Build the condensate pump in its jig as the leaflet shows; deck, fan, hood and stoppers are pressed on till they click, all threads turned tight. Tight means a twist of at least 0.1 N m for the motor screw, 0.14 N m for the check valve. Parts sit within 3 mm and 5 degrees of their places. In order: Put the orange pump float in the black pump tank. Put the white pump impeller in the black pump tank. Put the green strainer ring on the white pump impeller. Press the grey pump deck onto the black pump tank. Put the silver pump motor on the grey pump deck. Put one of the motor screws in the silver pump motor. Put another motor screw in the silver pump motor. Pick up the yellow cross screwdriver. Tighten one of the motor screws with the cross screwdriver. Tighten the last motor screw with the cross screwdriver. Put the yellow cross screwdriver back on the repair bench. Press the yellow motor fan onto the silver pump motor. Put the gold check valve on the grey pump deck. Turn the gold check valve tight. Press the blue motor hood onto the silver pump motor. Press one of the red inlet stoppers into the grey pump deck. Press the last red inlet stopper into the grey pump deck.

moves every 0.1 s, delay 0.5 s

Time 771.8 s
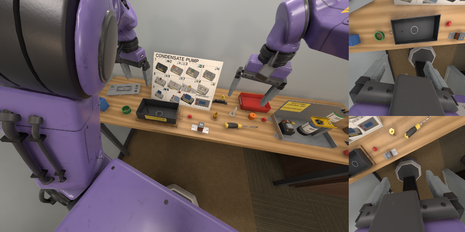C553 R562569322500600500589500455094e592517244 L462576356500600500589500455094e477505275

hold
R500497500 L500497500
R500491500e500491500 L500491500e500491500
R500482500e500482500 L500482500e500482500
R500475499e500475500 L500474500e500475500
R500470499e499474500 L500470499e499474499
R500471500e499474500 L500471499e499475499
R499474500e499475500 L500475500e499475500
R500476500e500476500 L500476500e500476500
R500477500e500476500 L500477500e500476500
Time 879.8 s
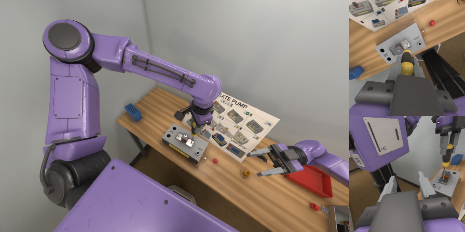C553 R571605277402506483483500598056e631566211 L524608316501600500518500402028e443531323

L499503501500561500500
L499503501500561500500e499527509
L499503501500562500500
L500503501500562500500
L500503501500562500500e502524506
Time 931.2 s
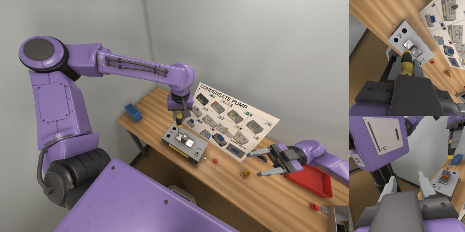C553 R571605277402506482482500598056e631566212 L506607328500600500599500511028e424536322

L500501500500500500500
L500503500
L500506500
L500507500500501500500
L501505499500507500500
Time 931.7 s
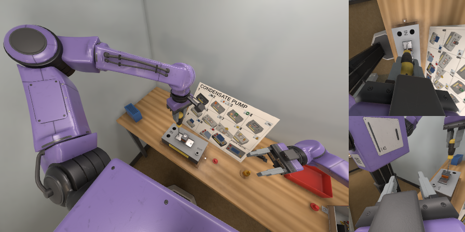C553 R571605277402506483482500598056e631566211 L506607328500600500580500560028e426531319

L500502497500517499500
L501503497500535499500e496515508
L502503498499550500500
L501503500498559500500e495524512
L501503499498562500500
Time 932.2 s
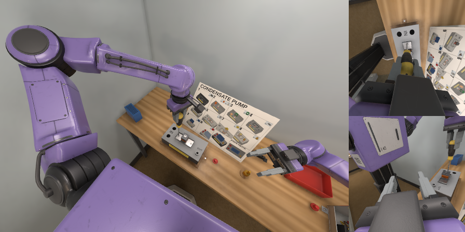C553 R571605277402506482482500598056e631566211 L506609328500600500580500559028e426531320

L499503499498563499500e493523509
L499503498499563499500e495521508
L500503497499562500500e495523509
L499503498499562500500
L500503499498562501500
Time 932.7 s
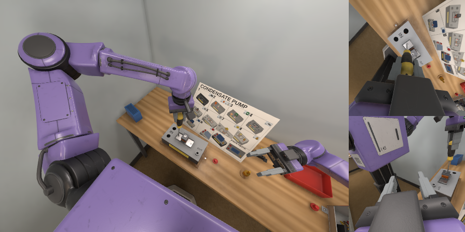C553 R571605277402506483483500598056e631566211 L507609328499600501600501505028e425536322

L500503500498562501500e499520507
L499503499499563501500
L499503499499563501500
L499503499499563501500e499518505
L499503500499562501500
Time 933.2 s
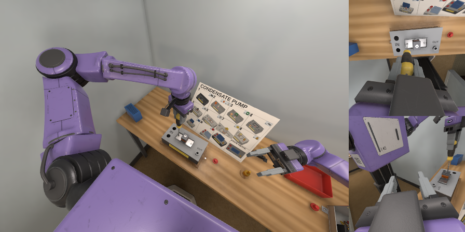C553 R571605277402506483483500598056e631566211 L507609327500600502557501418028e423545326

L499503500499562501500
L498503499500562500500e500516503
L498503499500563500500
L498503500500563500500e501518503
L500503500500562501500
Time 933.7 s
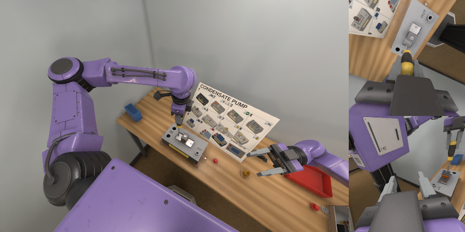C553 R571605277402506483483500598056e631566212 L507609328500600501461501408028e423553329

L500503500500562501500e504520504
L499503501500562500500
L499503500500563500500
L500503500500563500500e502518502
L500503500500563500500
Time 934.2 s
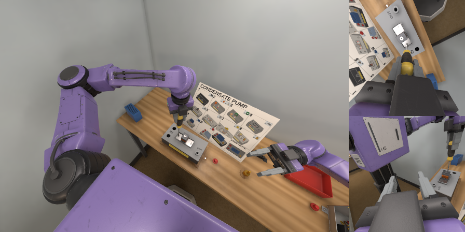C553 R571605277402506483483500598056e631566212 L507609327501600500401501484028e423560330

L500503500500562500500
L499503501499562499500e503522500
L500503501499562499500
L500503500499563499500
L500503499500563499500e503522499
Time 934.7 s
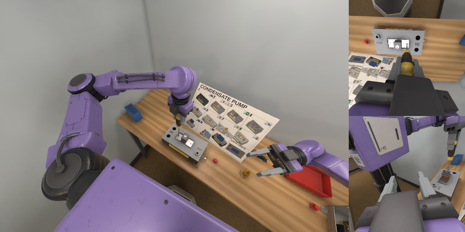C553 R571605277402506483482500598056e631566212 L507609327500600500434500575028e424568332

L500503498500559499500
L500503499499540499500
hold
hold
hold
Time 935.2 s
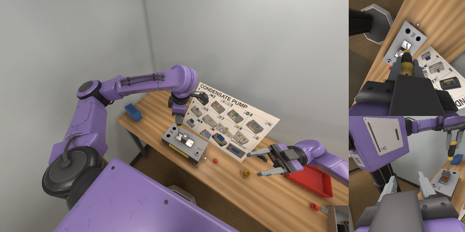C553 R571605277402506483483500598056e631566211 L507609328499600500528500596028e426575332

L502500499499497500500
L502497499499493500500
L500495499499492499500
L500494499499490499500
L499496500499475499500
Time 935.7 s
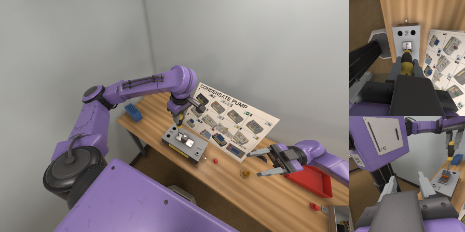C553 R571605277402506483482500598056e631566212 L507609328500600501575499567028e427580332

L500498499500457500500e497486500
Re500501500 L501499500500444500500
L501500500500441500500
L500500501500441500500
L500499501500441500500e495484499
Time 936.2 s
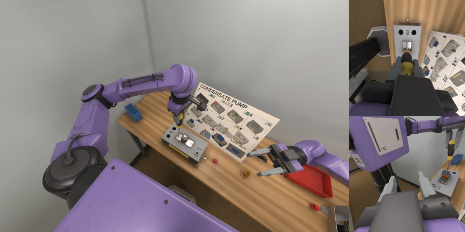C553 R571605277402505482482500598056e631566211 L507608327500600500568500574028e427578332

Re500501500 L500499500500440500500
L498499500500440499500
L499500500500440500500
L500499500500440500500
L500499499500440500500e499482497
